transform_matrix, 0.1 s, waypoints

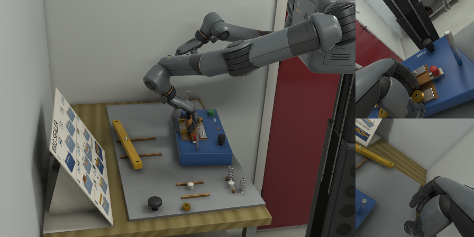R 480 -330 208, 0 -1 -100, 100 0 0, 27, tips 17 25 123, 25 68 124, 6 69 124, -13 40 66. L 498 -25 91, 1 1 -100, 97 24 1, 32, tips 17 -22 123, 26 -69 124, 6 -72 125, -13 -40 66. Base. Camera 591 1430 840, -4 -90 -44, -100 3 3
right matrix: 0.005 1.000 0.004 0.480 1.000 -0.005 -0.006 -0.330 -0.006 0.004 -1.000 0.208; gripper: 0.027; thumb: 0.017 0.025 0.123; index: 0.025 0.068 0.124; middle: 0.006 0.069 0.124; ring: -0.013 0.040 0.066
left matrix: -0.236 0.972 0.009 0.498 0.972 0.236 0.006 -0.025 0.003 0.010 -1.000 0.091; gripper: 0.032; thumb: 0.017 -0.022 0.123; index: 0.026 -0.069 0.124; middle: 0.006 -0.072 0.125; ring: -0.013 -0.040 0.066
base: 0.000 0.000 0.000

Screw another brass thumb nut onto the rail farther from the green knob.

right matrix: 0.015 1.000 0.001 0.480 1.000 -0.015 0.001 -0.330 0.001 0.001 -1.000 0.209; gripper: 0.026; index: 0.025 0.069 0.124
left matrix: -0.248 0.969 0.008 0.495 0.969 0.248 0.011 -0.025 0.008 0.011 -1.000 0.105; gripper: 0.036; index: 0.027 -0.077 0.125
